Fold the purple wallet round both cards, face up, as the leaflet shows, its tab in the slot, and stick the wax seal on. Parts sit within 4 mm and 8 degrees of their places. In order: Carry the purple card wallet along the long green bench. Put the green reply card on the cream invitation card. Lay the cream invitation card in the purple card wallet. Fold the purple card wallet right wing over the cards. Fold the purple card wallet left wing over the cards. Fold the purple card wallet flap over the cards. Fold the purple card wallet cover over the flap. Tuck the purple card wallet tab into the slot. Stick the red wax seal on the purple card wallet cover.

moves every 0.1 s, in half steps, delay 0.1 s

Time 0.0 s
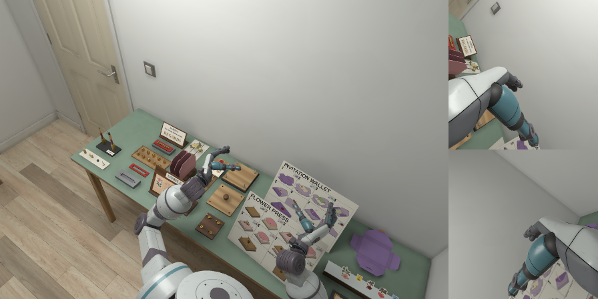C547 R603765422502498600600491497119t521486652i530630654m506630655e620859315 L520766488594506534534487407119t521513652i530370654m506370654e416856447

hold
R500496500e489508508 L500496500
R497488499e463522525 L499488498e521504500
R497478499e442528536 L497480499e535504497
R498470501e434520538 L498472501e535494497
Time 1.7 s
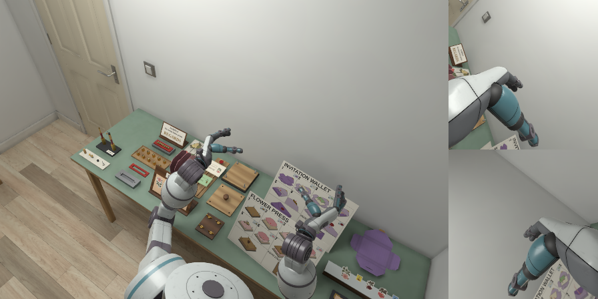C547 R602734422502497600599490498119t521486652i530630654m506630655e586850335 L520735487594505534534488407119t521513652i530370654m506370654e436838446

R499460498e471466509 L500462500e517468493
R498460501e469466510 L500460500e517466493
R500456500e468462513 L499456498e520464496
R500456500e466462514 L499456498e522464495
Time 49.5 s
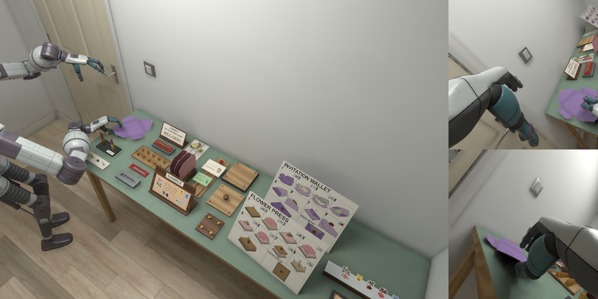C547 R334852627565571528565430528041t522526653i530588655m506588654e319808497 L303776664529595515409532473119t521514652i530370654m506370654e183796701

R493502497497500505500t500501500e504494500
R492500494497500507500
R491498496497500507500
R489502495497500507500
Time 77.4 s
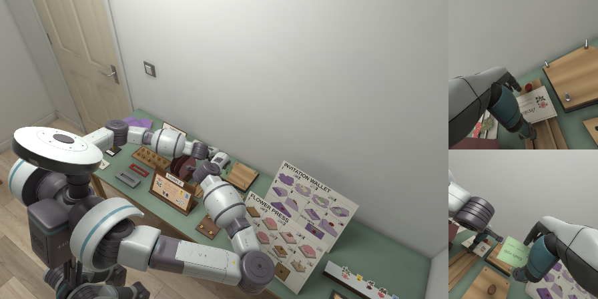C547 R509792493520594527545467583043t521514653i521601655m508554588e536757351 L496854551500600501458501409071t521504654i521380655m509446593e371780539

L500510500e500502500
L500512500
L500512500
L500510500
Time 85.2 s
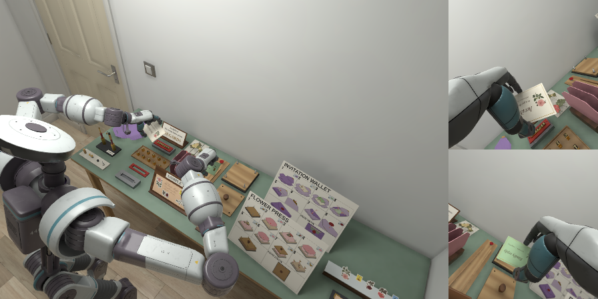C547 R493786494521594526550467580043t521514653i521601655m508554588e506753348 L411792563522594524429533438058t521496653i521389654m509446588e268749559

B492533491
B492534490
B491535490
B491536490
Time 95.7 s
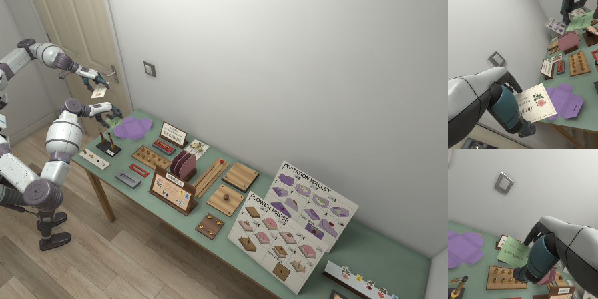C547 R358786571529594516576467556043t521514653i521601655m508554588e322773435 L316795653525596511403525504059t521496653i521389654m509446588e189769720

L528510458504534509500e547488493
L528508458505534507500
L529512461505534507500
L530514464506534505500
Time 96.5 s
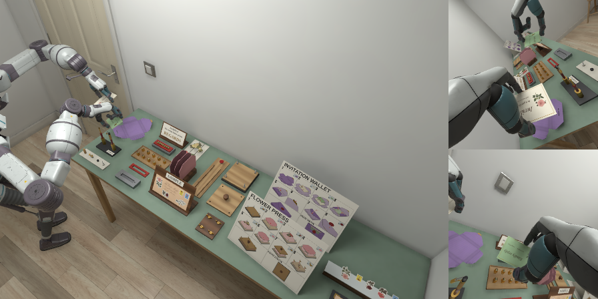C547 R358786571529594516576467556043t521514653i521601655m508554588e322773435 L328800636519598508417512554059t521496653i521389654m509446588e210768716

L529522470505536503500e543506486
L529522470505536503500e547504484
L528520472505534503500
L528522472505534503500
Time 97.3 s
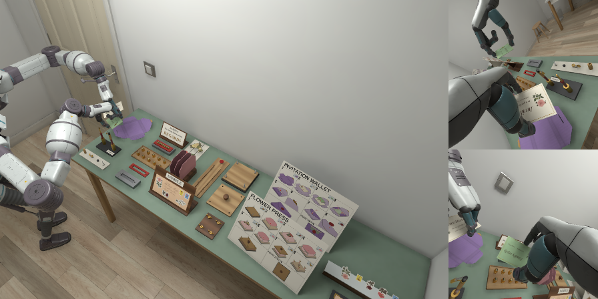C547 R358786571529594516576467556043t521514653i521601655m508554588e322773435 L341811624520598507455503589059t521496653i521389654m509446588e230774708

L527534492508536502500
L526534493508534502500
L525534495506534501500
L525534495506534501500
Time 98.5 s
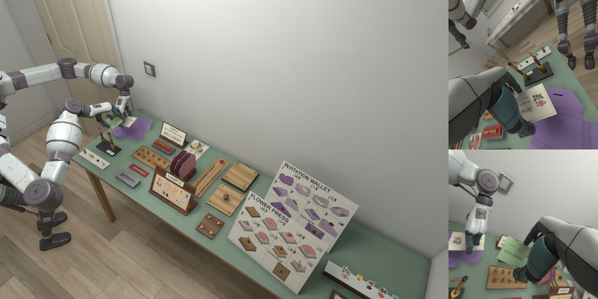C547 R358786571529594516576467556043t521514653i521601655m508554588e322773435 L356834623515599504533491594059t521496653i521389654m509446588e260782687

L509540523508530515500
L510538523507530517500
L510538523507530517500
L509540523510530516500e546494443
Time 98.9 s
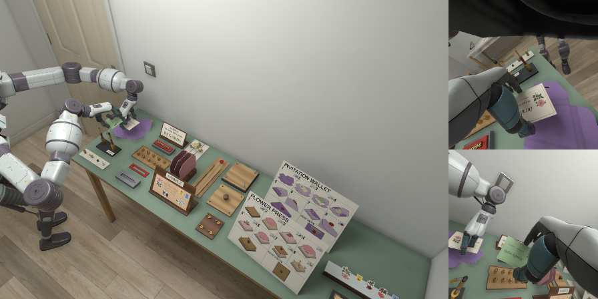C547 R358786571529594516576467556043t521514653i521601655m508554588e322773435 L357842628505600505555493583059t521496653i521389654m509446588e269783676

L509540523510530516500
L509536523508530515500
L506532519507526513500
L505528516508522511500
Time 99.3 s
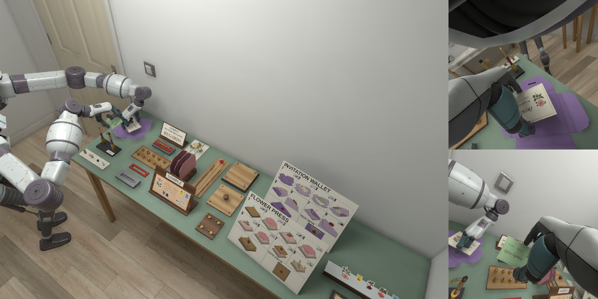C547 R358786571529594516576467556043t521514653i521601655m508554588e322773435 L358850633494599509573498568059t521496653i521389654m509446588e279783663

L505520512507516508500
L503512506504508505500
L500504504504504502500
R499500502 L499502502
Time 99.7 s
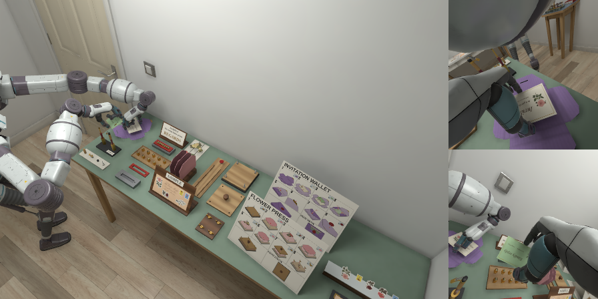C547 R358786571529594516576467556043t521514653i521601655m508554588e322773435 L359855636489599513581501558059t521496653i521389654m509446588e283784654

hold
hold
hold
hold
L500502500502500501500
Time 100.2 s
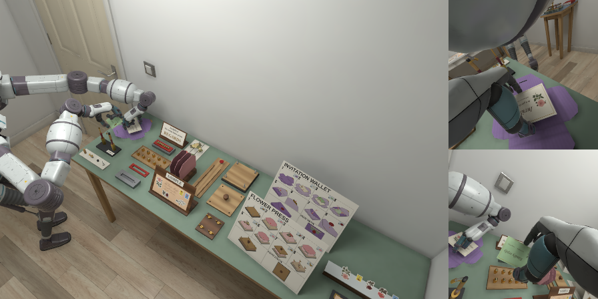C547 R358786571529594516576467556043t521514653i521601655m508554588e322773435 L359855636489598514582501558059t521496653i521389654m509446588e283784654

L500508500
L501512498504500502500
L500512500504500505500
L500510500
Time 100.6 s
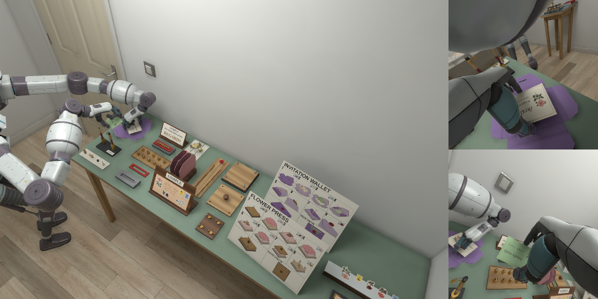C547 R358786571529594516576467556043t521514653i521601655m508554588e322773435 L359856636488598516582501558059t521496653i521389654m509446588e284785652

L500512500504500502500
L501512498
L501512498
L500510500
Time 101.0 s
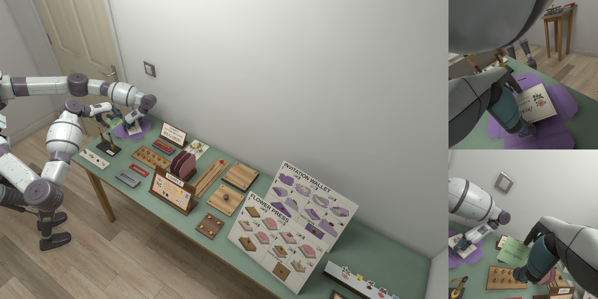C547 R358786571529594516576467556043t521514653i521601655m508554588e322773435 L359859636486597518582501558059t521496653i521389654m509446588e285786649

L499512502
L499510502
L500500500
hold
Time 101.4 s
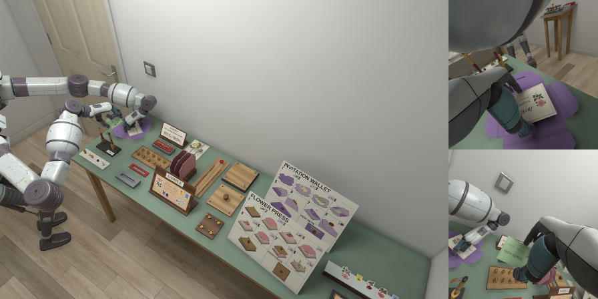C547 R357786571529594516576467556043t521514653i521601655m508554588e322773435 L359861636487597518582501558059t521496653i521389654m509446588e285787649

hold
hold
hold
hold
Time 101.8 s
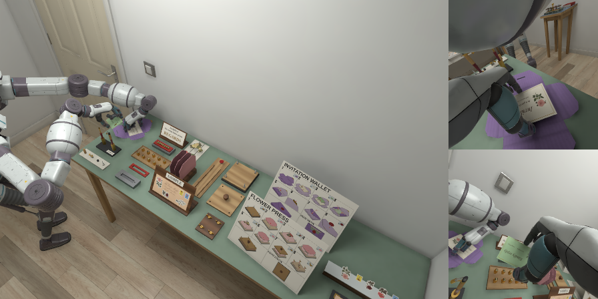C547 R358786571529594516576467556043t521514653i521601655m508554588e322773435 L359860636486597518582501558059t521496653i521389654m509446588e285787649

Lt499497500
Lt500499500i500501500
Lt500501500i500499500
hold
Lt500501500i500499500
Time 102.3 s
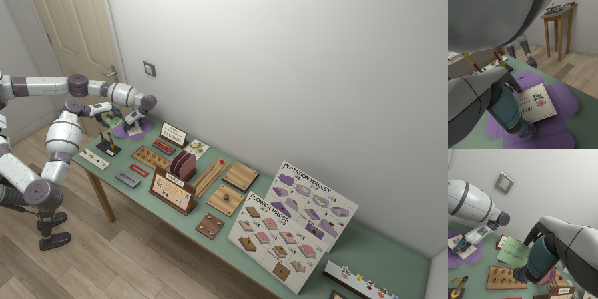C547 R358786571529594516576467556043t521514653i521601655m508554588e322773435 L359860636486597518582501558059t521497653i521389654m509446588e285787649

Lt500501500i500499500
Lt500503500i500498500
Lt500507500i500494500m500500501
Lt500505500m500500503
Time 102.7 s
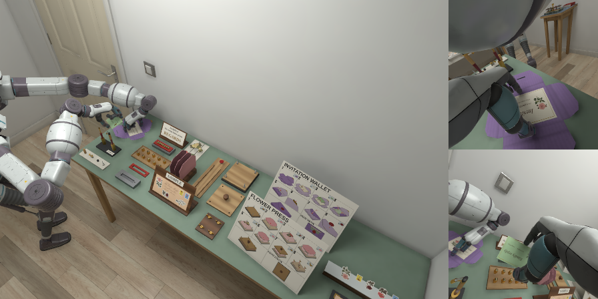C547 R358786571529594516576467556043t521514653i521601655m508554588e322773435 L359860636486597518582501558062t521498653i521387654m509446588e285787649

Lt500502500
Lm500500503
Lm500500502
hold
hold
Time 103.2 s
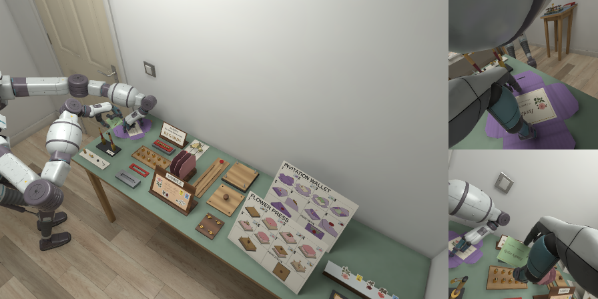C547 R358786571529594516576467556043t521514653i521601655m508554588e322773435 L359860636486597518582501558069t521503653i521382654m509446592e285787649

L500494500
L500486500
L500474500e499480511
L498468499498498499500e497468519
L496462500497492496500e490470533
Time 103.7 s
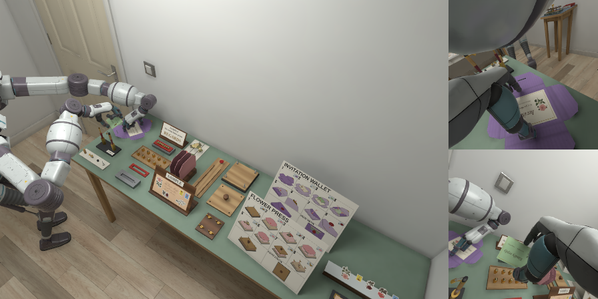C547 R358786571529594516576467556043t521514653i521601655m508554588e322773435 L359858636486597518582501558069t521503653i521382654m509446592e285785650

L491462500497484494500
L488466501497478489500
L487472500494474486500
L485474499492470485500
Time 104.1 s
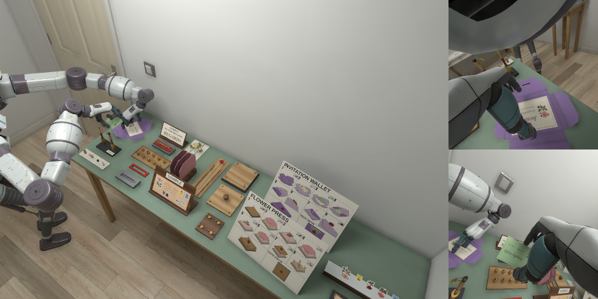C547 R358786571529594516576467556043t521514653i521601655m508554588e322773435 L358850636490598515575498566069t521503653i521382654m509446592e281780660

L483476498491468486500
R497500505498496499500 L482476495491468486500e445496571
R496502512497492501500 L482478495492468485500e444500568
R494506520496488500500 L483476498492468485500e440514563
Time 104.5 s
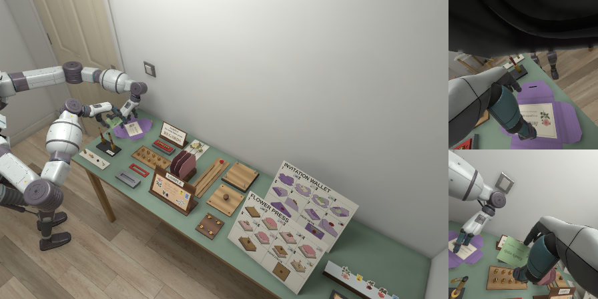C547 R357786571529594516575467557043t521514653i521601655m508554588e322773435 L354845635498599510558493581069t521503653i521382654m509446592e270780676

R491508527493482501500 L483478498490468484500
R488508536491474500500 L482478500492468485500
R484510544490470502500 L480478503491466486500
R483512545490468502500 L477480509492466489500
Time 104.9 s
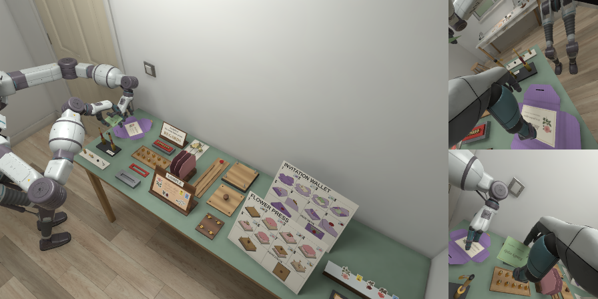C547 R355787577527595515567470568043t521514653i521601655m508554588e325774439 L351839634508599506536491593069t521503653i521382654m509446592e257782689

R484512548490466502500 L473482517493466492500
R484512548490466502500 L471484525494466495500e435496547
R482512547490466502500 L468484531495466497500e434494544
R483510545490468502500 L467484533495466497500e433494542
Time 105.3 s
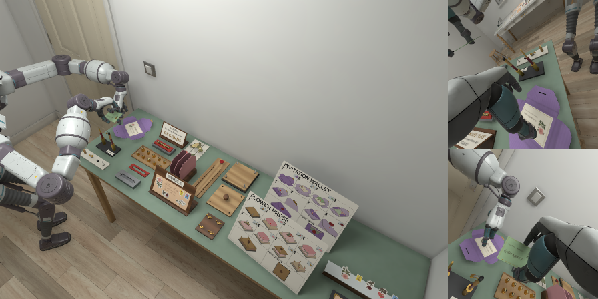C547 R351790587523596514548477585043t521514653i521601655m508554588e330776446 L346835637513599505510493599069t521503653i521382654m509446592e243782700

R485512546490468502500 L467486533495464497500e432494539
R485512546491466500500 L467486533496464498500
R488514545491466500500e521498542 L466486534496466498500
R489516542492466498500 L467486533494466499500
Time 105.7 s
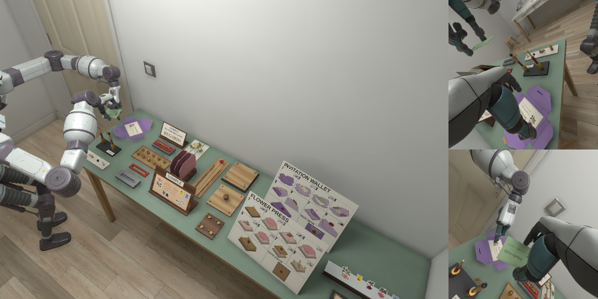C547 R347793597519597511524484596043t521514653i521601655m508554588e335776456 L339832644513599506483496598069t521503653i521382654m509446592e229780708

R492518541492466498500 L469486533494466499500
R493520539495466497500 L470488536495466497500
R495520540495466497500 L472490540495466497500e432488523
R496520538495466497500 L473494542495466497500e431490520
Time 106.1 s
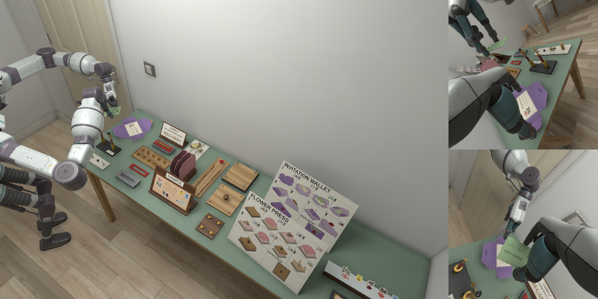C547 R345797606518598511498489599043t521514653i521601655m508554588e339777466 L332829652513599506458500591069t521503653i521382654m509446592e214779714

R496520538495466497500 L477496544494466495500e433494517
R496522538495468497500 L476500546494466495500e431492516
R495522540495468497500 L478498547494466495500
R496522538495466497500 L479496545494466495500
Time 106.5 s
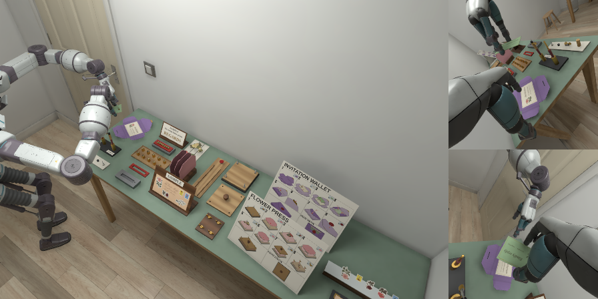C547 R344801615518598511473494596043t521514653i521601655m508554588e342779476 L326828661514599505436505576069t521503653i521382654m509446592e199777718

R498522535495466497500 L479498545492466494500
R499526531495466497500 L478498547492466494500
R501530528495466497500 L479498545493466496500
R506532523495466497500 L481498540495468497500
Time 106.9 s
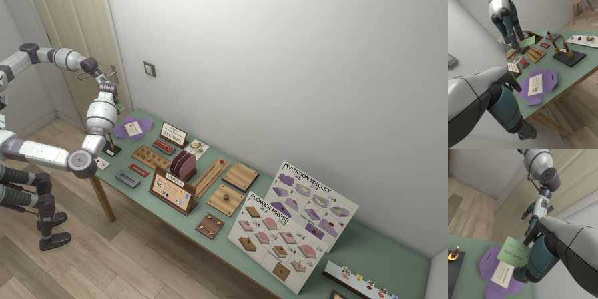C547 R344806623517598512449498586043t521514653i521601655m508554588e344783488 L322827671517598504418512557069t521503653i521382654m509446592e186776720

R509534521493466496500e504506545 L483498532496474495500
R510538516493466496500e504504545 L490500524497482496500
R510538516494466495500 L492500516498488499500
R510540515496466495500 L496500507
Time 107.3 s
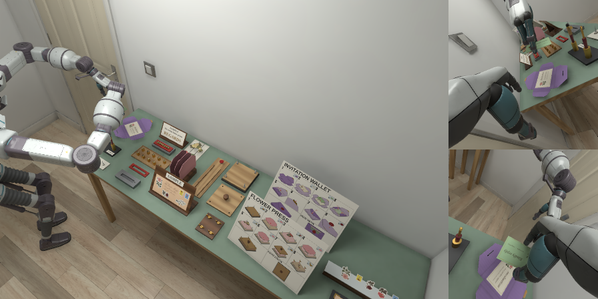C547 R345814627516598513428503569043t521514653i521601655m508554588e345785498 L318827679519598504409516539069t521503653i521382654m509446592e177775720

R512538515495466497500
R510538515493468496500
R510538516494468495500
R510538515496466495500
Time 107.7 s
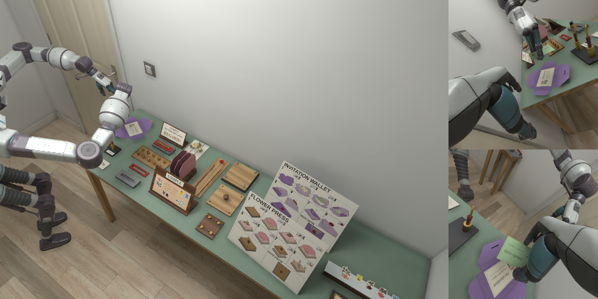C547 R348822631516598513413507548043t521514653i521601655m508554588e344788508 L318827679518598504408516537069t521503653i521382654m509446592e176775720

R510538515495466497500e497500548
R511536513496466500500
R512534511496466503500
R511534508496466503500
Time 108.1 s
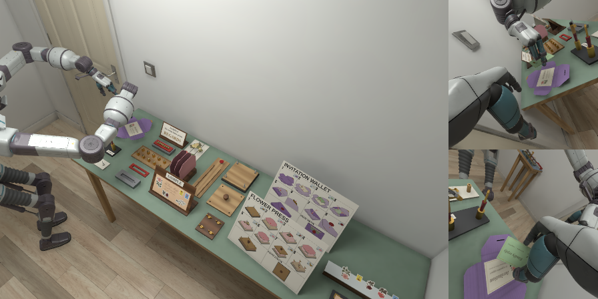C547 R350830634514598515403510524043t521514653i521601655m508554588e344789518 L318827680518598504408516537069t521503653i521382654m509446592e176775720

R511534508498466504500
R513534509498466504500
R513534509497466505500
R511532508497466505500
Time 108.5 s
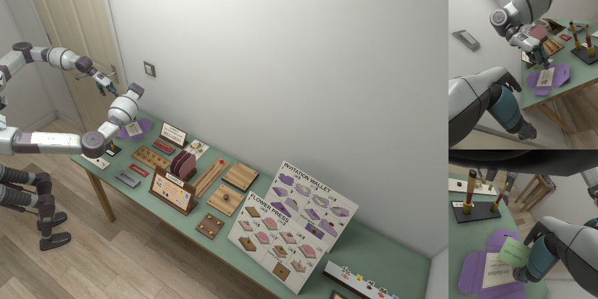C547 R352838636506598516400507497043t521514653i521601655m508554588e342791528 L318827680518598504408516537069t521503653i521382654m509446592e176775720

R511532508500468504500e491496552
R512532511500468504500
R513530509498468504500
R510528507498472504500e488486553
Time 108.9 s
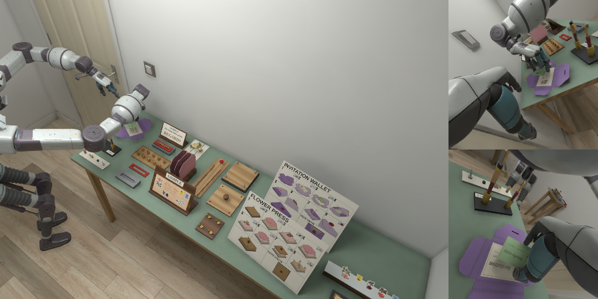C547 R355845638497599517404502472043t521514653i521601655m508554588e339791540 L318827680518598504408516537069t521503653i521382654m509446592e176775720

R508522506499478502500e494476542
R506514505498484499500e495476531
R505510503498490499500e496484521
R502504501500494500500e499492511
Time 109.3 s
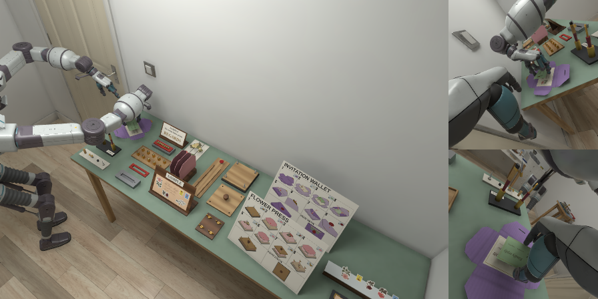C547 R356850640492599515410499456043t521514653i521601655m508554588e337788549 L318827680518598504408516537069t521503653i521382654m509446592e176775720

hold
hold
hold
R500502500
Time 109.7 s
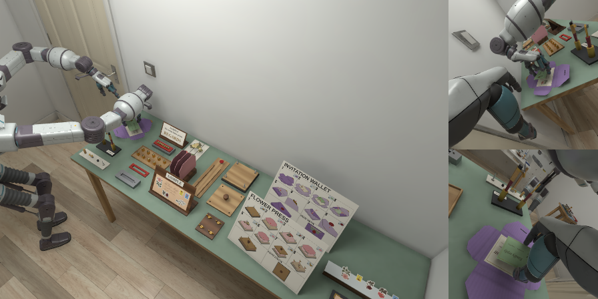C547 R356851640491599515412499453043t521514653i521601655m508554588e336787550 L318827679518598504408516537069t521503653i521382654m509446592e176775720

R503506499
R503512499502500501500
R501512498
R501512498502500501500
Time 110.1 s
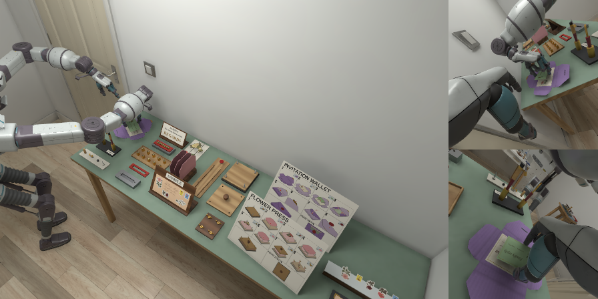C547 R357853640491598515412499453043t521514653i521601655m508554588e336787550 L318827680518598504408516537069t521503653i521382654m509446592e176775720

R503510499504498502500
R501512498
R500512500500500500500
R500512500
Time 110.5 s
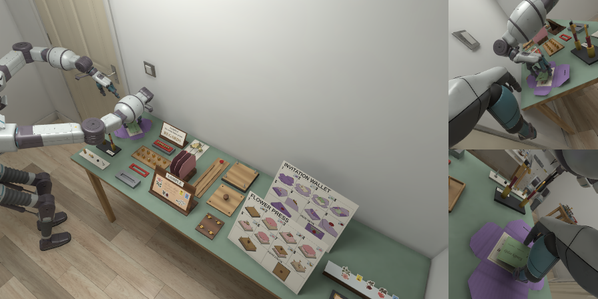C547 R357855639490598517412499452043t521514653i521601655m508554588e336789550 L318827680518598504408516537069t521503653i521382654m509446592e176775720

R500510500
R500508500
R500506500
R500506500
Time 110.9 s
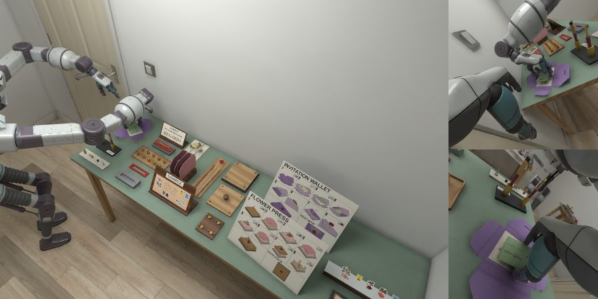C547 R357857640490598516412499453043t521514653i521601655m508554588e335790550 L318827680518598504408516537069t521503653i521382654m509446592e176775720

R500506500
R500506500
R500506500
R500506500
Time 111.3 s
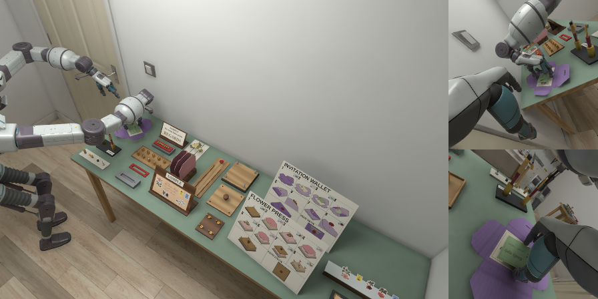C547 R357858639490598516412499453043t521514653i521601655m508554588e335791551 L318827680518598504408516537069t521503653i521382654m509446592e176775720

R500500500
hold
hold
hold
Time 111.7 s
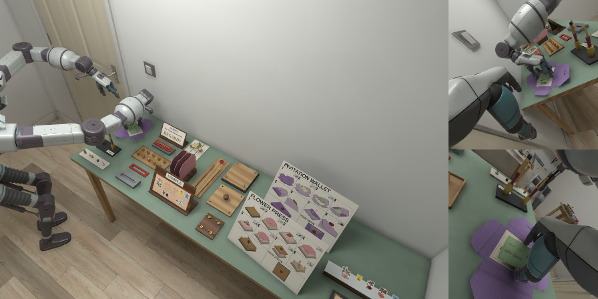C547 R357858639490598517412499453043t521514653i521601655m508554588e335791550 L318827680518598504408516537069t521503653i521382654m509446592e176775720

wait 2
Rt500502500i500499500
Rt500501500i500499500
Rt500499500i500501500
hold
Rt500498500i500501500
Rt500498500i500502500
Rt500494500i500505500
Rt500494500i500506500m500500502
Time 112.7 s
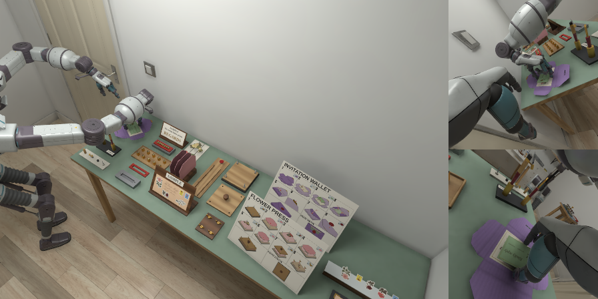C547 R357858639490598516412499453046t521513653i521603655m508554588e335791551 L318827680518598504408516537069t521503653i521382654m509446592e176775720

Rm500500503
Rt500498500m500500504
hold
hold
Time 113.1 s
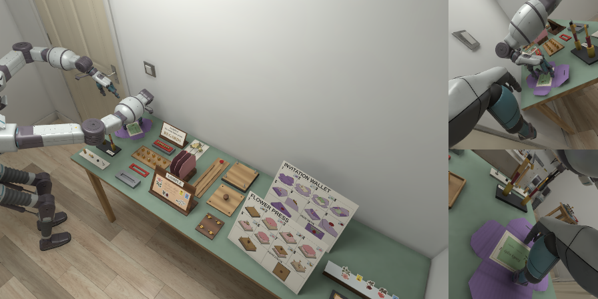C547 R357858639490598516412499453054t521507653i521609655m508554591e335791551 L318827680518598504408516537069t521503653i521382654m509446592e176775720

hold
Lt517491502i501491498m500500506
Lt552463497i505475492m498490534
Lt570429477i509453476m497440561
Lt553405453i511454471m497386540
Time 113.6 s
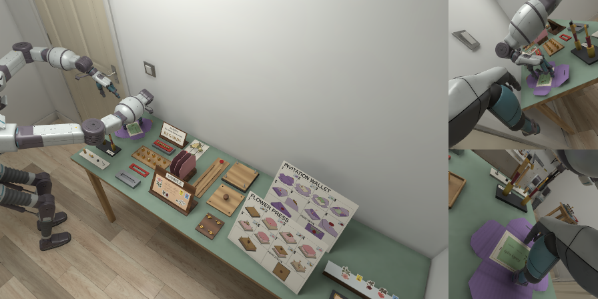C547 R357858639490598516412499453054t521507653i521609655m508554593e335791551 L318827680518598504408516537064t542493655i522372652m508446603e176775720

Lt503403442i511470478m500383502
Lt481436458m502427476
Lt479471482i504495495
Lt488494499i502502501m500502502
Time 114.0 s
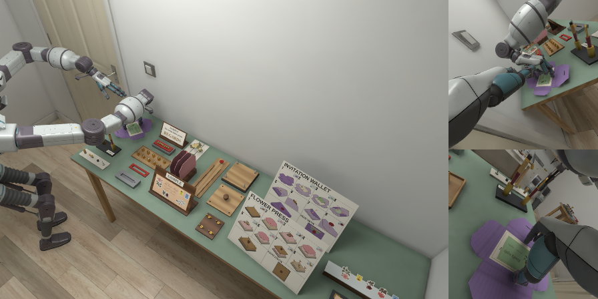C547 R357858639490598516412499453054t521507653i521609655m508554593e335791551 L318827679518598504408516537037t586382596i536326624m506322637e176775720

Lt493507511i503514512m500550523
Lt487516518i504521518m501613504
Lt478524520i503527519m501621448
Lt474521513i502520513m501576426
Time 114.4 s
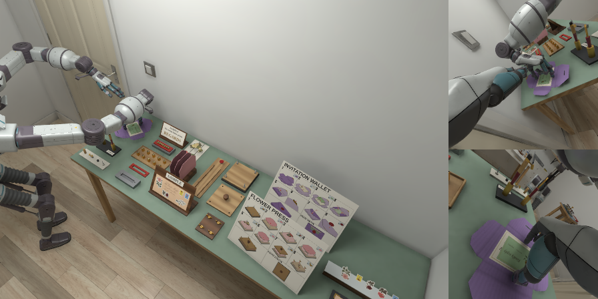C547 R357858639490598516412499453054t521507653i521609655m508554593e335791551 L318827680518598504408516537006t570382604i539338634m507374656e176775720

Lt482512505i500513507
Lt492506501i499510505
Lt498504501m500500494
hold
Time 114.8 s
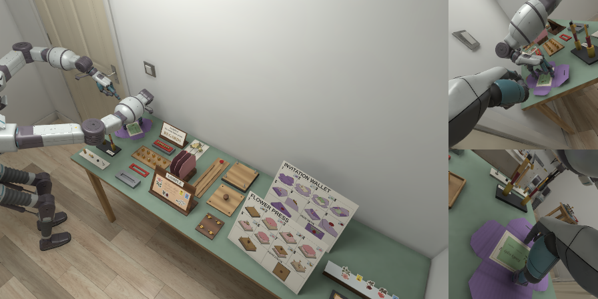C547 R357858639490598516412499453054t521507653i521609655m508554593e335791551 L318827680518598504408516537000t546401616i541359648m508450583e176775720

R500494500
R500486500
R500478500500502500500
R499472497498506499500
